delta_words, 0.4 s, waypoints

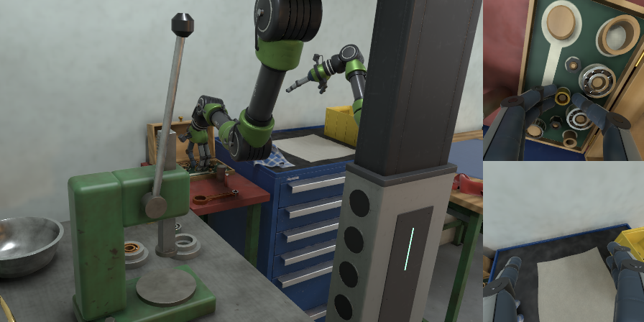R 272 296 1777, -31 64 70, 91 0 40, 126, tips 0 -75 146, 12 74 147, -12 74 147. L -129 558 1549, 3 100 -4, -68 5 73, 23, tips 0 21 145, 12 -18 147, -12 -20 147. Base. Camera 1489, 2 33 95, 100 -6 0

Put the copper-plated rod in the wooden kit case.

R right 0 tipaway 0i500500500m500500500 L up 8 open 5t500502500i500496500m500497500 B500500500
